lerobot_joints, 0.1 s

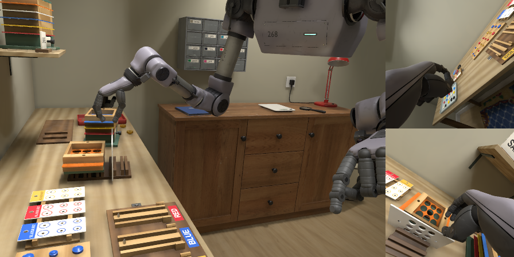R joints 2 12 118 -11 -83 32, 474 -374 167, 9 -5 -99, 86 -50 10, 22, tips 15 28 124, 22 65 125, 5 65 125, -11 40 66, -27 38 60. L joints -15 28 124 2 -48 3, 472 389 186, 43 30 -85, -90 26 -36, 0, tips 32 -78 94, 26 -110 121, 5 -40 64, -11 -38 59, -27 -36 54. Torso joints 579. Base. Camera 918 497 396, -66 -71 -26, -74 67 5
{"right_j1.pos": 1.9, "right_j2.pos": 11.6, "right_j3.pos": 117.6, "right_j4.pos": -10.6, "right_j5.pos": -82.5, "right_j6.pos": 31.6, "right_grip.pos": 23, "right_thumb_x.pos": 15.0, "right_thumb_y.pos": 28.5, "right_thumb_z.pos": 124.3, "right_index_x.pos": 22.1, "right_index_y.pos": 65.4, "right_index_z.pos": 125.2, "right_middle_x.pos": 5.0, "right_middle_y.pos": 65.1, "right_middle_z.pos": 125.3, "right_ring_x.pos": -11.3, "right_ring_y.pos": 39.9, "right_ring_z.pos": 66.1, "right_little_x.pos": -27.1, "right_little_y.pos": 37.8, "right_little_z.pos": 59.6, "left_j1.pos": -14.9, "left_j2.pos": 27.5, "left_j3.pos": 123.9, "left_j4.pos": 2.3, "left_j5.pos": -47.6, "left_j6.pos": 2.7, "left_grip.pos": 0, "left_thumb_x.pos": 32.4, "left_thumb_y.pos": -78.2, "left_thumb_z.pos": 94.0, "left_index_x.pos": 26.5, "left_index_y.pos": -110.1, "left_index_z.pos": 121.2, "left_middle_x.pos": 5.0, "left_middle_y.pos": -40.1, "left_middle_z.pos": 64.2, "left_ring_x.pos": -11.2, "left_ring_y.pos": -37.7, "left_ring_z.pos": 58.9, "left_little_x.pos": -26.8, "left_little_y.pos": -36.0, "left_little_z.pos": 54.4, "t1.pos": 578.7, "forward.pos": 0.0, "left.pos": 0.0, "turn_left.pos": 0.0}

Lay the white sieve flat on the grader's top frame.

{"right_j1.pos": 1.7, "right_j2.pos": 12.7, "right_j3.pos": 117.8, "right_j4.pos": -9.9, "right_j5.pos": -82.5, "right_j6.pos": 32.0, "right_grip.pos": 23, "right_thumb_x.pos": 15.2, "right_thumb_y.pos": 28.8, "right_thumb_z.pos": 124.5, "right_index_x.pos": 22.2, "right_index_y.pos": 65.6, "right_index_z.pos": 125.3, "right_middle_x.pos": 5.0, "right_middle_y.pos": 65.2, "right_middle_z.pos": 125.4, "right_ring_x.pos": -11.3, "right_ring_y.pos": 39.9, "right_ring_z.pos": 66.1, "right_little_x.pos": -27.1, "right_little_y.pos": 37.7, "right_little_z.pos": 60.1, "left_j1.pos": -14.7, "left_j2.pos": 26.2, "left_j3.pos": 124.1, "left_j4.pos": 2.0, "left_j5.pos": -48.0, "left_j6.pos": 1.7, "left_grip.pos": 0, "left_thumb_x.pos": 32.3, "left_thumb_y.pos": -78.2, "left_thumb_z.pos": 94.0, "left_index_x.pos": 26.7, "left_index_y.pos": -109.6, "left_index_z.pos": 121.0, "left_middle_x.pos": 5.0, "left_middle_y.pos": -39.9, "left_middle_z.pos": 65.0, "left_ring_x.pos": -10.8, "left_ring_y.pos": -37.7, "left_ring_z.pos": 58.9, "left_little_x.pos": -26.9, "left_little_y.pos": -36.0, "left_little_z.pos": 54.3, "t1.pos": 578.6, "forward.pos": 0.3, "left.pos": 27.7, "turn_left.pos": 1.7}
